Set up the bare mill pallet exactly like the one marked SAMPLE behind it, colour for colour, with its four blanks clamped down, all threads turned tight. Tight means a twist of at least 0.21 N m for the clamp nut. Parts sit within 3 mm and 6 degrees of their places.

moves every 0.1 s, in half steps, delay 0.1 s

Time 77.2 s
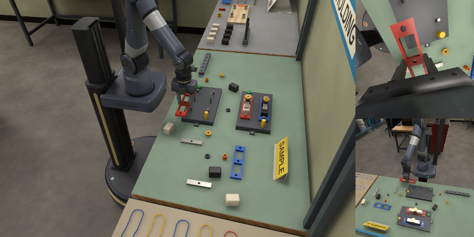C543 R500716509500600499595500470046e456592541

R536492602502498500500
R536500598
R534510590
R523522561
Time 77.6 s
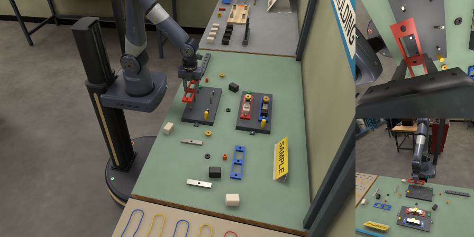C543 R507714531500600499596500471046e455591548

R513526531502498498500
R506516510
hold
hold
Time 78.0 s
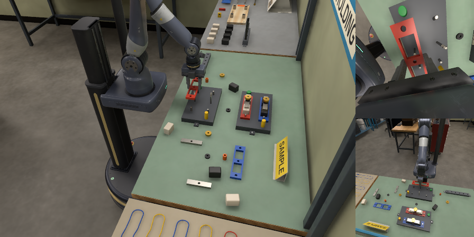C543 R511719539500600500596500472046e461592549

hold
hold
hold
R500500498
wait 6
R498506500502500502500
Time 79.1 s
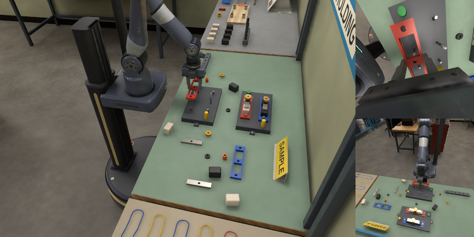C543 R511719539500600500596500472046e461592549

R498512502
R500514502
R500512500
R500518500
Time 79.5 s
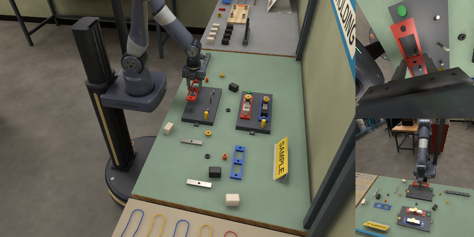C543 R511721540499600500596501472046e464593549

R498524500
R498530500
R500534498
R500534498
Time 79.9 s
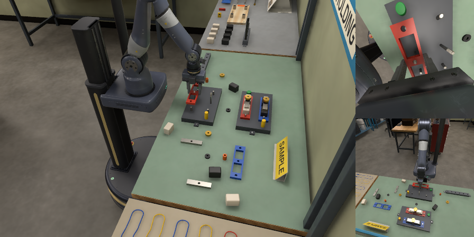C543 R511727540499600500596501472046e469594548

R498528500
R498520500
R500514500
R500516500
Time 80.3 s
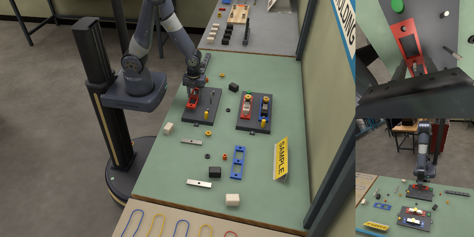C543 R511733540499600500596501472046e476597546

R498520500
R498522500
R498520500
R498512500
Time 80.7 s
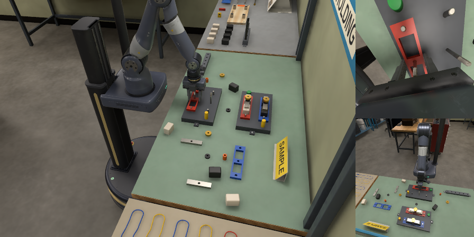C543 R511738540499600500596501472046e481600545

hold
hold
hold
R498502498500500500510
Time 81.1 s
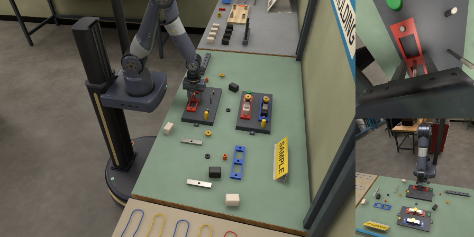C543 R511739540499600500596501472046e483601545

R498502498500500500508
R500500500
hold
R500488500
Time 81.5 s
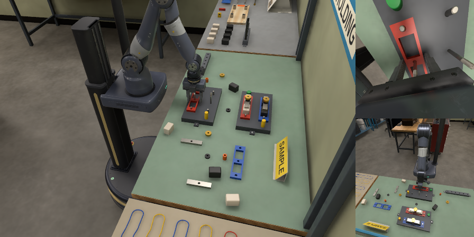C543 R511739540499600500596501472054e483601545

R498470498
R500446496
R502420490
R509408474500500498504
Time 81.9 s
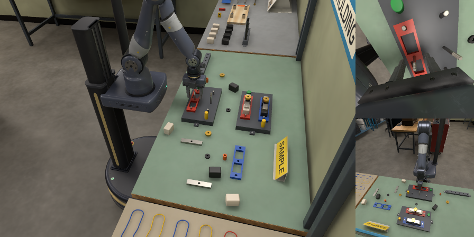C543 R511731539499600500596501472054e476597546

R516414453
R525426433498500500504
R530446417
R534462407
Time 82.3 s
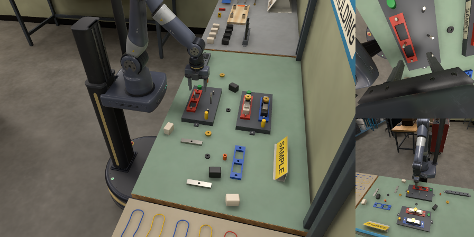C543 R515713528501600500596499472062e461592547

R538476402500502502500
R538488402
R538498402
R538504400
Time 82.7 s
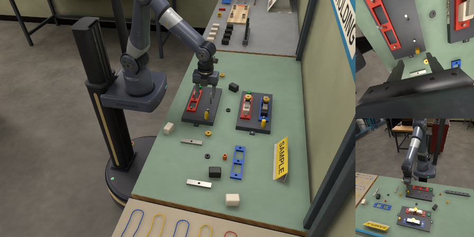C543 R524709507500600501596500471062e466594539

R536510401
R536514403
R538518404
R538524404
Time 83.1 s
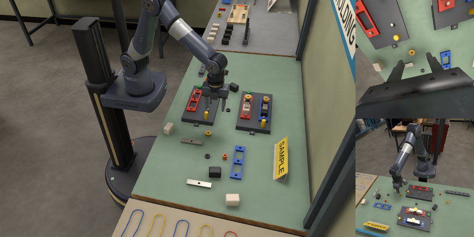C543 R533711485500600501596500471062e476601527

R536528403
R536530405
R536532409
R534538409
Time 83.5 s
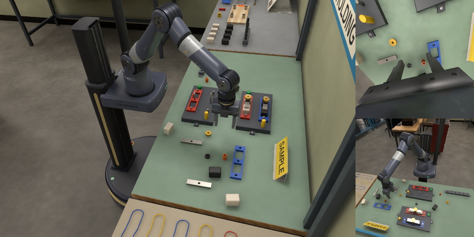C543 R541717464500600501596501471062e486613513

R534544411
R532550417
R529552427
R522550443
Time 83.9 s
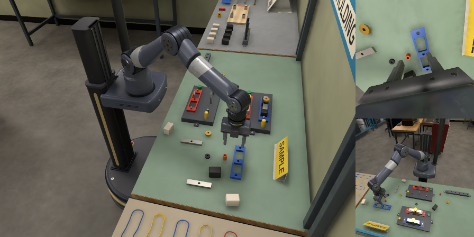C543 R549728445500600501596501472062e493630500

R511540468
R505524488
R500508498
hold
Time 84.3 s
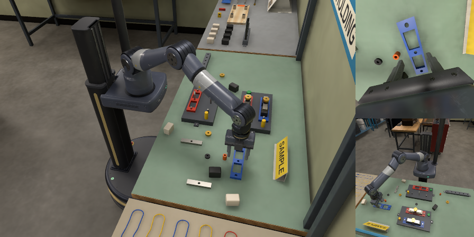C543 R551736439500600501596500472062e497642494

hold
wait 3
R498498504
hold
hold
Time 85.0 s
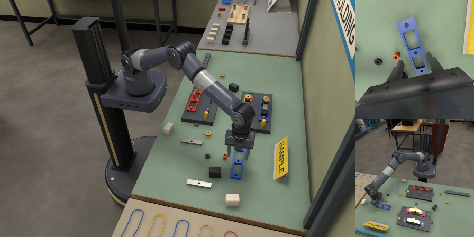C543 R551736439500600500596500472062e497642494

hold
R504518504
R510536508500498500500
R508536506
R500524504
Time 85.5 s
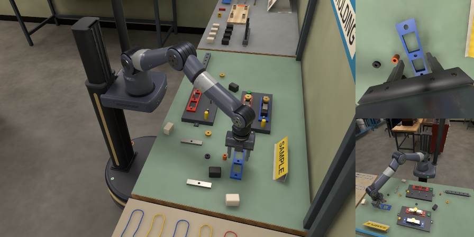C543 R552740440500600500596500472062e498644494

R498518502
R498518502
R498514500
R498508500
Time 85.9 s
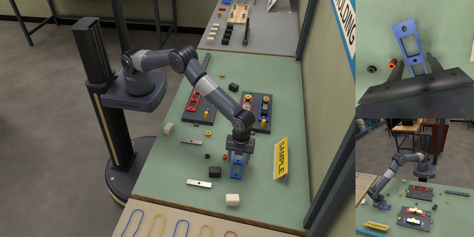C543 R552745440500600500596500472062e499647493

hold
hold
R500498502500500500474
hold
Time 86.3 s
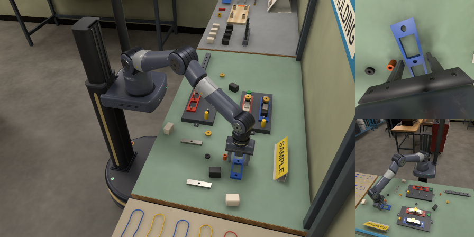C543 R552746440500600500596500472062e499648493

R498498502
hold
hold
hold
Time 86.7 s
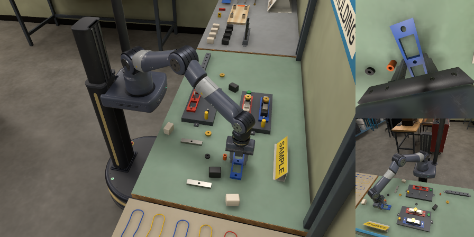C543 R552746440500600500596500472046e499648493

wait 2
R498478506
R495458514
R490440536
R485432559
R483432577
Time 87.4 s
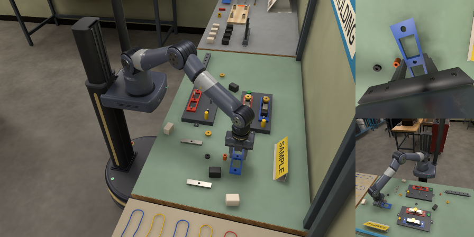C543 R551737445500600500596500472046e497635499

R480442585
R480452591500500500500
R478456593
R478460595
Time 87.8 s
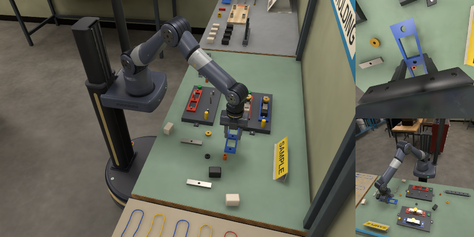C543 R548726462500600500596500472046e493622508

R478466595
R478470597
R478470599
R478474597
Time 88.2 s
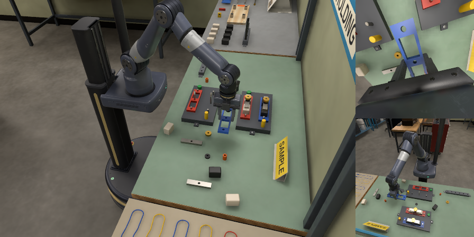C543 R543719483500600499596500472046e486609521

R476478599
R478482597
R478486601
R476492603502500500500
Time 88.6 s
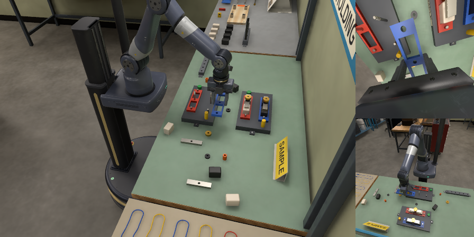C543 R538714504500600499596500472046e479601534

R478496599
R480506591
R482518581
R486526555
